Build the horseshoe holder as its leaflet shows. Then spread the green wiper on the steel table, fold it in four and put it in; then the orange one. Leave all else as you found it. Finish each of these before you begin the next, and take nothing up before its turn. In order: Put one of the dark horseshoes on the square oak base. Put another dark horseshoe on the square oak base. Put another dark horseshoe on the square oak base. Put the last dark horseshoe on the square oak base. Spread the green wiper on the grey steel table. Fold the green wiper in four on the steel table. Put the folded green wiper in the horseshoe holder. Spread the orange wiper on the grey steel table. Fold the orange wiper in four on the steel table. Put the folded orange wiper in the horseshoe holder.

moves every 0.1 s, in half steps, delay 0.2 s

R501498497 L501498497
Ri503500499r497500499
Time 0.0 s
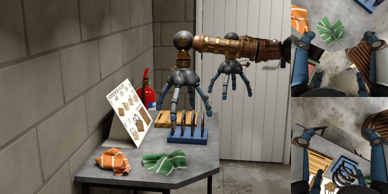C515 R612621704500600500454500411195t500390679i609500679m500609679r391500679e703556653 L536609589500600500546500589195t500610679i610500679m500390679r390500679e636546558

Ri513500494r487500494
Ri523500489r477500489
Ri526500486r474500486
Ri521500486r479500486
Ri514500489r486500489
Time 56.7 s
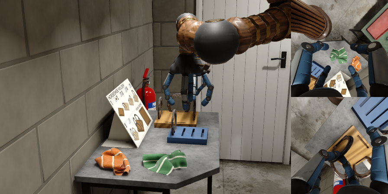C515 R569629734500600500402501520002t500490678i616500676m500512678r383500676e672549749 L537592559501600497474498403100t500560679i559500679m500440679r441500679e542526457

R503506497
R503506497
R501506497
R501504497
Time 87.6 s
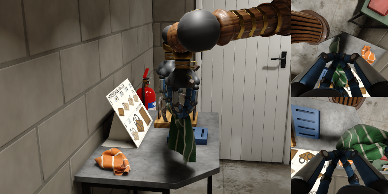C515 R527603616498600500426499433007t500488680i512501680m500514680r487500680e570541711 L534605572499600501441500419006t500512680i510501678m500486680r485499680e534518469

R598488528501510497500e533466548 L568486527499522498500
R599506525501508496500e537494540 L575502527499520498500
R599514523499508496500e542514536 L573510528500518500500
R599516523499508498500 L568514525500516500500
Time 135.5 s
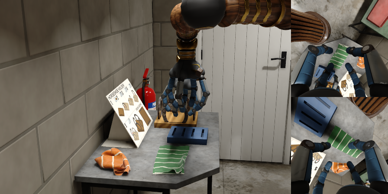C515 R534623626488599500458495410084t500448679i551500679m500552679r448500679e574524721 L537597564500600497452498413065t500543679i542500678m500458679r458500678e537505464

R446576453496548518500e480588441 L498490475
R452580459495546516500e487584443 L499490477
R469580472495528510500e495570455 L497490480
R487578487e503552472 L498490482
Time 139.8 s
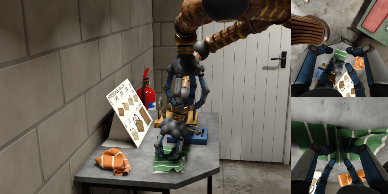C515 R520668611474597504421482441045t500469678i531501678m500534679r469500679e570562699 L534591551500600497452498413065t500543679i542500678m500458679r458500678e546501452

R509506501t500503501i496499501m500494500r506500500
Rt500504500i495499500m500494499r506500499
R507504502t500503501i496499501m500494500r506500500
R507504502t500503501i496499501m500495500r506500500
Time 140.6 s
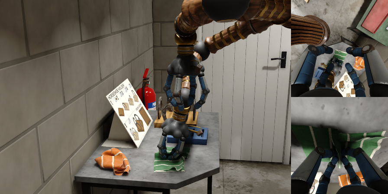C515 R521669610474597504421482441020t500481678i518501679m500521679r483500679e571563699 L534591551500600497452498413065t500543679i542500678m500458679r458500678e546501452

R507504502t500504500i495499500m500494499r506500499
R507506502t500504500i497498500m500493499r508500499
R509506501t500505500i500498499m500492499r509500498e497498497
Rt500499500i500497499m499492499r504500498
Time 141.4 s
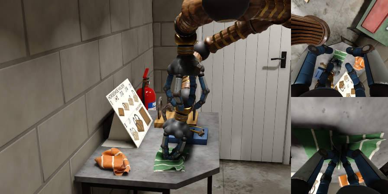C515 R523669610474596504421481441008t500487679i515504679m501515681r486498682e571563699 L534591551500600497452498413065t500543679i542500678m500458679r458500678e546501452

hold
Rt500512493
hold
R503502503
R503494503
R503480503499500498500
R503460501499500496500
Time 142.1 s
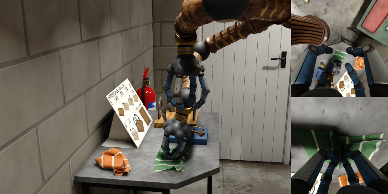C515 R523669610474596504421481441006t500488678i513505679m502514681r489498681e571563699 L534591551500600497452498413065t500543679i542500678m500458679r458500678e546501452

R503444497499500492500
R504430492497500480500e479458501
R501420491495500472500e474450498
R499418485492500471500e478458497 L503500501
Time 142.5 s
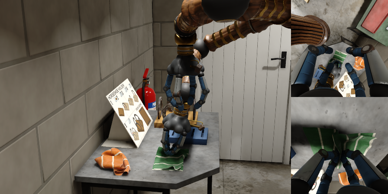C515 R524662610477597504421484441006t500488678i513505679m502514680r489497681e570559701 L534591551500600497452498413065t500543679i542500678m500458679r458500678e546501452

R497420480489500474500e484470497
R495424474481502487500e501486510
R495430466472504499500e517498526
R493436462468504505500e525508530
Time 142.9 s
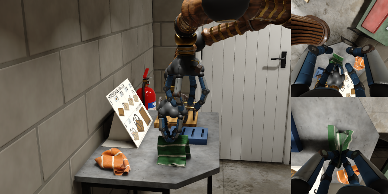C515 R524644606497600498419496442006t500488678i513505679m502514680r489497681e566550701 L534592551500600497452498413065t500543679i542500678m500458679r458500678e546501452

R495440460468504507500e525516525
R493458454468504507500e525528517
R490480453470504506500
R491508461476502504500
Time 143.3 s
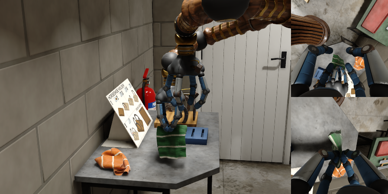C515 R522630597495597477417483446006t500488678i513505679m502514680r489497681e570551707 L534591551500600497452498413065t500543679i542500678m500458679r458500678e546501452

R495524472482500504500
R499520485
hold
hold
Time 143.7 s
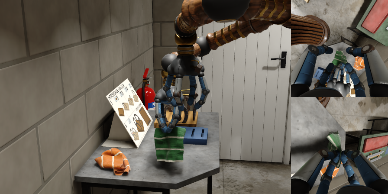C515 R519630587492591460417471452006t500488678i513505679m502514680r489497681e575559707 L534591551500600497452498413065t500543679i542500678m500458679r458500678e547501452

hold
hold
hold
hold
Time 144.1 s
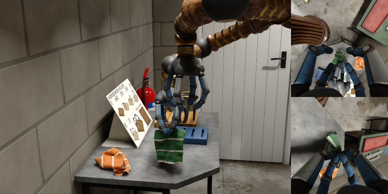C515 R519631587491591459418470452006t500488678i513505679m502514680r489497681e575560707 L534591551500600497452498413065t500543679i542500678m500458679r458500678e546501452

hold
hold
hold
hold
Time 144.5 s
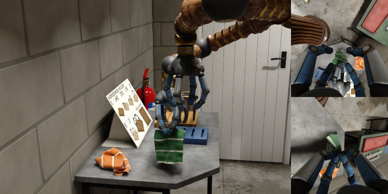C515 R519631587491591459418470452006t500488678i513505679m502514680r489497681e575560707 L534591551500600497452498413065t500543679i542500678m500458679r458500678e546501452

hold
hold
hold
hold
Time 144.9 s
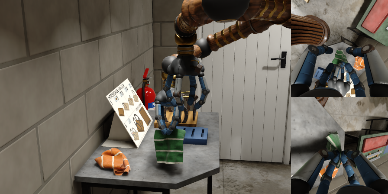C515 R519631587491591459418470452006t500488678i513505679m502514680r489497681e575560707 L534591551500600497452498413065t500543679i542500678m500458679r458500678e546501452

hold
hold
hold
hold
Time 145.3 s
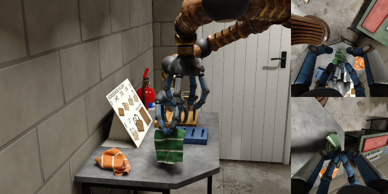C515 R519631587491591459418470452006t500488678i513505679m502514680r489497681e575560707 L534591551500600497452498413065t500543679i542500678m500458679r458500678e546501452

hold
hold
R503514501
R504530505
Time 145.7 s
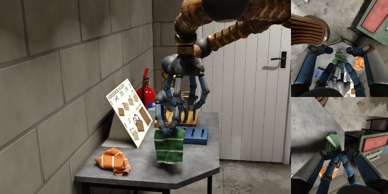C515 R519631587491591459418470452006t500488678i513505679m502514680r489497681e575560707 L534591551500600497452498413065t500543679i542500678m500458679r458500678e546501452

R508534531
R516532558498500501500e538510538
R519530574e548504549
R519530580e550504546
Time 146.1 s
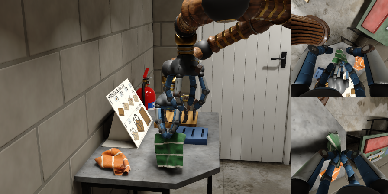C515 R520636589491591459418470452006t500488678i513505679m502514680r489497681e578563708 L534592551500600497452498413065t500543679i542500678m500458679r458500678e546501452

R518536576e550508540
R518544570e548510534
R516552566
R515558563
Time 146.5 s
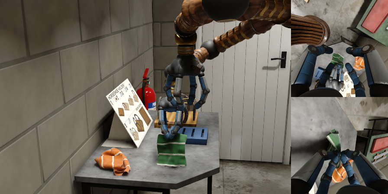C515 R523644606491590458418469452006t500488678i513505679m502514680r489497681e590564719 L535591551500600497452498413065t500543679i542500678m500458679r458500678e547501452

R514562559
R514560552
R512552549e525510511
R511542545
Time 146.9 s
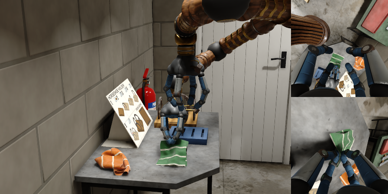C515 R526657620491590458418469452006t500488678i513505679m502514680r489497681e600568725 L534591551500600497452498413065t500543679i542500678m500458679r458500678e547501452

R510532535
R508520523
R505510513
hold
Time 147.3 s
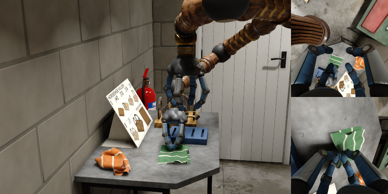C515 R528667629491590458418469452006t500488678i513505679m502514680r489497681e606570727 L534591551500600497452498413065t500543679i542500678m500458679r458500678e547501452

hold
hold
hold
hold
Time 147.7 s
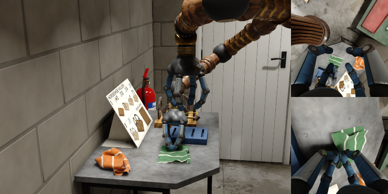C515 R529668631491590458418470452006t500488678i513505679m502514680r489497681e607571728 L534591551500600497452498413065t500543679i542500678m500458679r458500678e546501452

R504498505t500508495i485496491m498483489r518503489
R505496509t500492499i502496497m498501495r498503496
R506496511t500473503i524496501m498524501r476503499
R504496511t500472501i529496500m498529499r468503499
R503496509t500477500i526498501m499528500r469502500
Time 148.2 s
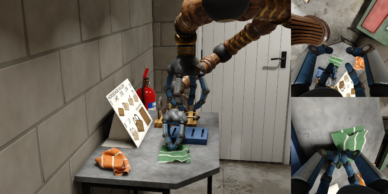C515 R529668632491590458418470452008t500487678i514504678m502514679r489497680e608570728 L534591551500600497452498413065t500543679i542500678m500458679r458500678e546501452

R503492509t500487499i513499500m500513499r484500500
R503474508t500491500
R503450503t500497501e494472513
R507424502t500501501e492458520
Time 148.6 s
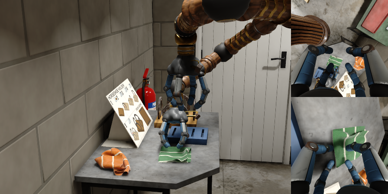C515 R529667634491590458418470452065t500458678i542500678m500543678r458500678e609569730 L534591551500600497452498413065t500543679i542500678m500458679r458500678e546501452

R513406500503496501500
R528402501513480500500t500502500
R544406504522462501500
R550410504524454502500t500501500e447402512
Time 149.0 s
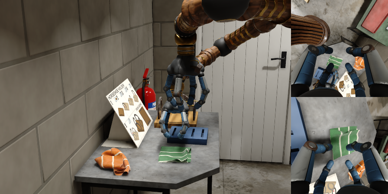C515 R531651635491591459418470451068t500456679i543500679m500543678r457500678e609561734 L534591551500600497452498413065t500543679i542500678m500458679r458500678e546501452

R554414505526454502500
R557412506526454502500
R557412506525454500500
R559414505527454499500e448400484
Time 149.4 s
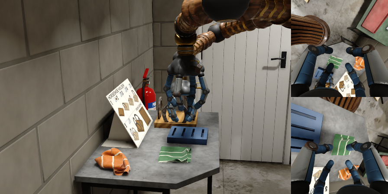C515 R541632636499597475438479424066t500457679i543500679m500543678r457500678e600541738 L534591551500600497452498413065t500543679i542500678m500458679r458500678e546501452

R554416505526456502500e453404480
R546432503521464499500e464424483
R535452503515474499500e473448482
R520476502508486499500
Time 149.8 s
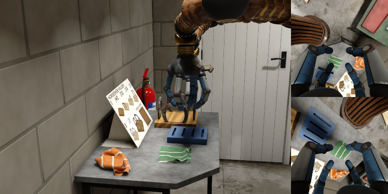C515 R553613638502600494468495406066t500457679i543500679m500543678r457500678e591519736 L534591551500600497452498413065t500543679i542500678m500458679r458500678e546501452

R507492502
hold
hold
R488518496499510503500t500497500i503500501m500503501r497500501
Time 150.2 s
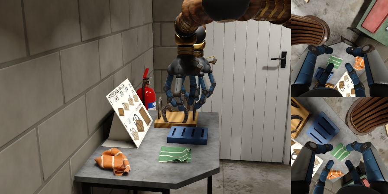C515 R558606639502600502479502402066t500457679i543500679m500543678r457500678e588512734 L534591551500600497452498413065t500543679i542500678m500458679r458500678e546501452

R470540491499522509500t500495500i505500501m500505501r495500501
R454560490498530513500i505500500m500504500r496500500
R444574490497538516500
R439580489496540518500
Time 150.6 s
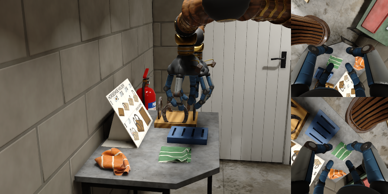C515 R554611638500600501471501404071t500455679i545500679m500545679r455500679e587516733 L534591551500600497452498413065t500543679i542500678m500458679r458500678e546501452

R439580487496540520500e492574482
R440580487496542520500e492576475
R440580487496542518500e495582472
R445582487496540518500e498586469
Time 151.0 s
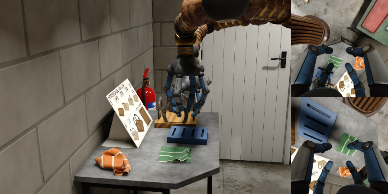C515 R540628636488599500445494417075t500452679i548500679m500547679r453500679e585532729 L534591551500600497452498413065t500543679i542500678m500458679r458500678e546501452

R452584489496536518500e502584468
R470580493498522513500e506568473
R487576498e505550477
R497570499e505538484
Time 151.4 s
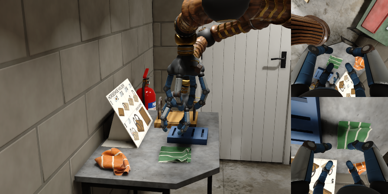C515 R527646633477597503424484437075t500452679i548500679m500547679r453500679e584550723 L534591551500600497452498413065t500543679i542500678m500458679r458500678e546501452

R502562499e506534485
R503546501e505526490
R503532501e504518492
R503520501e502512493
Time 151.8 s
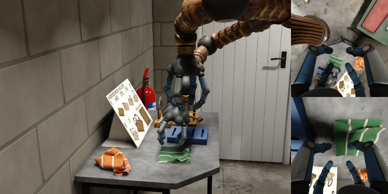C515 R525662633475597504422482440075t500452679i548500679m500547679r453500679e585559719 L534591551500600497452498413065t500543679i542500678m500458679r458500678e546501452

R502512499e501506496
R503506501
hold
R501504502
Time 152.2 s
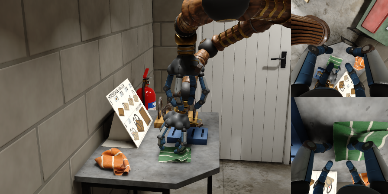C515 R525668632474597504423482439075t500453679i547500678m500547679r453500679e586562717 L534591551500600497452498413065t500543679i542500678m500458679r458500678e546501452

Rt500499500
R503504501t500502500i500499501m500498500r502500500
R504506501t500505500i497499501m500496500r505500500
R507506502m500496500
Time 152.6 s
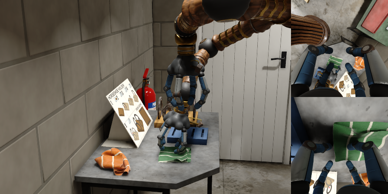C515 R525668632475597503423482439075t500453679i546501678m500547679r453500679e586562717 L534591551500600497452498413065t500543679i542500678m500458679r458500678e546501452

R507506502t500504500i498499501m500496500r505500500
R507506502t500504500i498499501m500496500r505500500
R508506499t500504500i498499501m500496500r505500500
R508506499i498499501m500496500r505500500
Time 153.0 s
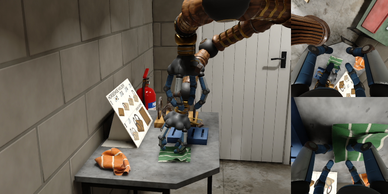C515 R526668632475597503423482439065t500458678i541501677m500543679r457500679e586562718 L534591551500600497452498413065t500543679i542500678m500458679r458500678e546501452

Rt500503501i499498502m500496500r505500500
R507504502t500503501i499498502m500496500r505500500
R509506501t500503501i499498502m500496500r505500500
R509506501t500504500i498498501m500496500r505500500
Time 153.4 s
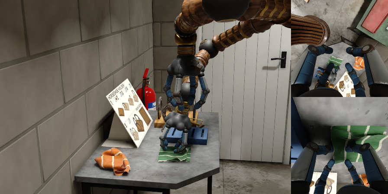C515 R527668632474597504423482439056t500464678i536502677m500539679r463500679e586563718 L534591551500600497452498413065t500543679i542500678m500458679r458500678e546501452

R509506501t500504500i498498501m500496500r505500500
Ri498498501m500496500r505500500
R506504500t500503501i499498502m500495500r505500500
R506504500t500503501i499498502m500495500r505500500
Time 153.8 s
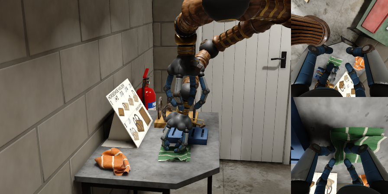C515 R528669632474597504423482439045t500470678i531502677m500534679r469500679e587563718 L534591551500600497452498413065t500543679i542500678m500458679r458500678e546501452

R507506502t500503501i498498502m500495500r505500500
R507506502t500504500i498498501m500495500r506500500
R507506502t500504500i498497501m500495500r506500499
R507506502t500504500i498497501m500495500r506500499
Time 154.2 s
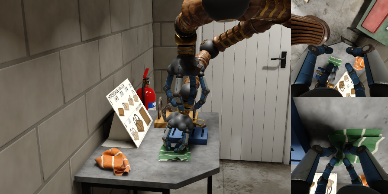C515 R529669632474597504423482439035t500474678i527503678m500529679r474500679e587563718 L534591551500600497452498413065t500543679i542500678m500458679r458500678e546501452

Rt500503501i498497502m500495500r506500500
R506504500t500503501i498497502m500495500
R507506502t500504501i498497502m500495500r505500500
R507506502t500505500i497497501m500495500r506500499
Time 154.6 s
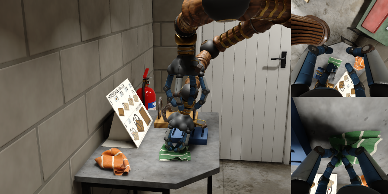C515 R530669632474597504423482439024t500480678i522503677m500523679r481500679e588564718 L534591551500600497452498413065t500543679i542500678m500458679r458500678e546501452

R507506502t500505500i497497501m500494500r507500499
R507508502t500505500i496496501m500494500r507500499
Rt500503500i496496501m500494500r507499499
R506508500t500500499i500496500m500492498r503499498
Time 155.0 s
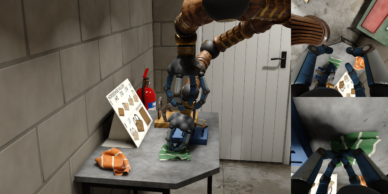C515 R531669632474597504423482439014t500484679i517504678m500518680r485501680e588564718 L534591551500600497452498413065t500543679i542500678m500458679r458500678e546501452

Rm500491498
Rt500505497i494496497m500492495r510499495
Rt500511495i486496494m500484491r519500491
Rt500517492i479496488m500477485r526500485
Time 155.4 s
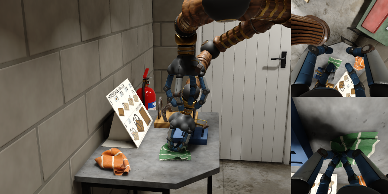C515 R531669632474596504423481439011t500485679i516504678m500515681r485500681e588564718 L534591551500600497452498413065t500543679i542500678m500458679r458500678e546501452

Rt500518490i477496486m499476484r528499483
hold
hold
hold
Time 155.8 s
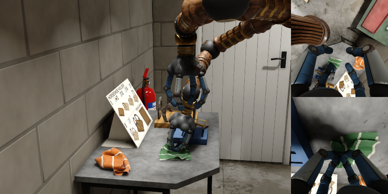C515 R531669632474596504423481439005t500487679i514504678m502512679r486501680e588564718 L534591551500600497452498413065t500543679i542500678m500458679r458500678e546501452

R504494501
R504478501
R502454506499500496500e491470511
R502430512497500492500t500511494i485497491m498484490r520499488e487452519
R504412518498500488500t500510495i487497493m498486492r518499490e489442525
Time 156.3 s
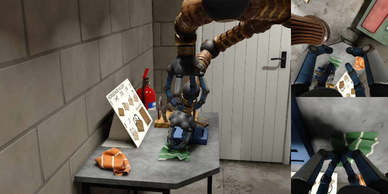C515 R531666632474597504423482439005t500487679i513503678m502512679r487501680e588563719 L534591551500600497452498413065t500543679i542500678m500458679r458500678e546501452

R506402523499502484500t500511494i485497491m498484490r520499488e492438526
R505396528498502482500t500513493i483497490m498482489r523499487e494434525
R506398530498502482500t500514492i480497488m498480487r525499485e496430527
R506402536497500480500t500516490i478497486m498478485r527499483e500432525
